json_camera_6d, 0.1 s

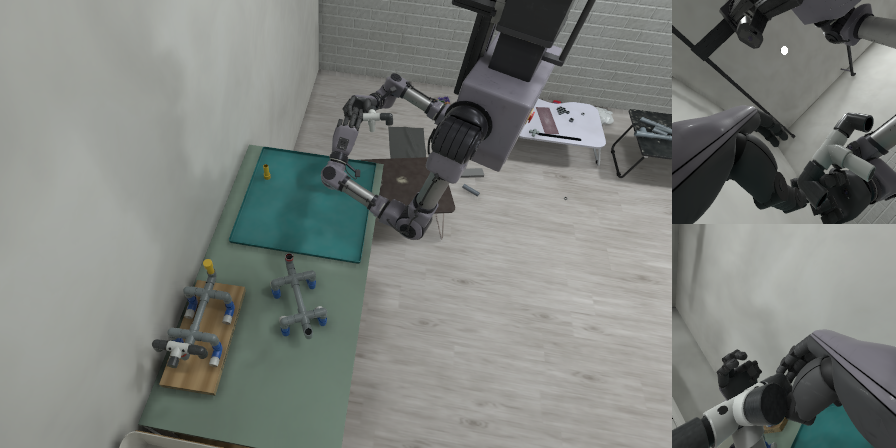R 71 -387 1620, -21 82 -52, -89 -38 -23, 25, tips 11 27 123, 22 69 126, 5 65 127, -12 43 55, -28 40 51. L 63 -361 1568, 16 -76 63, -26 58 77, 73, tips 14 -3 124, 24 -91 125, 5 -91 126, -11 -40 66, -27 -38 59. Base. Camera 1428, 3 -57 -82
{"right": {"position": [0.071, -0.387, 1.620], "rotation": [0.392, -0.418, -0.819, -0.895, -0.380, -0.234], "gripper": 0.025, "thumb": [0.011, 0.027, 0.123], "index": [0.022, 0.069, 0.126], "middle": [0.005, 0.065, 0.127], "ring": [-0.012, 0.043, 0.055], "little": [-0.028, 0.040, 0.051]}, "left": {"position": [0.063, -0.361, 1.568], "rotation": [0.951, 0.292, 0.105, -0.263, 0.579, 0.771], "gripper": 0.073, "thumb": [0.014, -0.003, 0.124], "index": [0.024, -0.091, 0.125], "middle": [0.005, -0.091, 0.126], "ring": [-0.011, -0.040, 0.066], "little": [-0.027, -0.038, 0.059]}, "base": [0.000, 0.000, 0.000]}

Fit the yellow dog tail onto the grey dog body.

{"right": {"position": [0.071, -0.387, 1.620], "rotation": [0.390, -0.419, -0.820, -0.896, -0.379, -0.232], "gripper": 0.010, "thumb": [0.017, 0.054, 0.114], "index": [0.021, 0.054, 0.122], "middle": [0.005, 0.053, 0.122], "ring": [-0.012, 0.043, 0.055], "little": [-0.028, 0.040, 0.051]}, "left": {"position": [0.063, -0.360, 1.568], "rotation": [0.951, 0.292, 0.104, -0.263, 0.580, 0.771], "gripper": 0.073, "thumb": [0.015, -0.003, 0.124], "index": [0.025, -0.091, 0.125], "middle": [0.005, -0.091, 0.126], "ring": [-0.012, -0.040, 0.065], "little": [-0.027, -0.038, 0.059]}, "base": [0.001, 0.004, 0.012]}
